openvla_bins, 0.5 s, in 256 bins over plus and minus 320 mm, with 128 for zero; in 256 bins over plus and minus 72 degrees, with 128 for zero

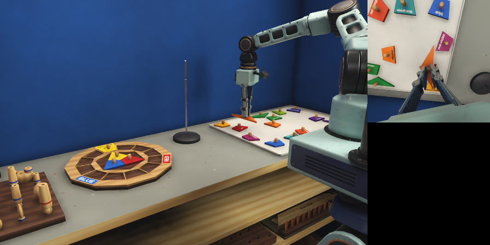R 264 -45 1322, 2 95 31, -59 26 -77, 11. Base. Camera 448, -2 -95 -30

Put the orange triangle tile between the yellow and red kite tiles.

93 141 85 128 116 124 0 128 128 128
